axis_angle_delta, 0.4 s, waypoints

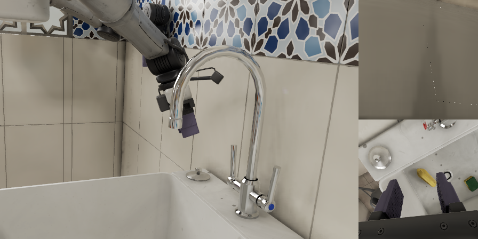R 357 -480 1022, 31 -19 -93, -31 -95 9, 54. L 449 -4 1131, 0 0 -100, 0 -100 0, 94. Camera -20 -1191 1220, 43 87 -22, 90 -43 7

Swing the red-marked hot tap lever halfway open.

right position: 8.9 -6.6 -5.4; rotation: -0.29 -0.75 -0.60 20.9; gripper: 4.2
left position: 0.0 0.0 0.0
